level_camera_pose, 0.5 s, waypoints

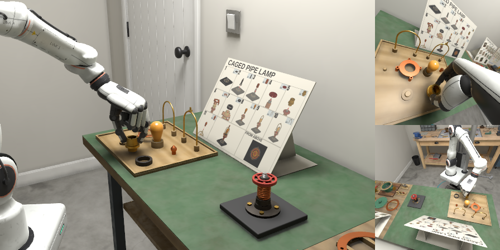R -185 494 1228, 0 100 0, 100 0 -7, 16, tips 22 41 176, 21 94 178, 9 62 91, -14 58 81, -31 58 74. Camera 554, 0 35 94, 100 1 0
R454623557500600500600500493016t500500500i500500500m500500500r500500500l500500500

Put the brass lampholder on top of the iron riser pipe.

R461607549500600500600500493001t501514497i502486497m500502498r499503498l500501499
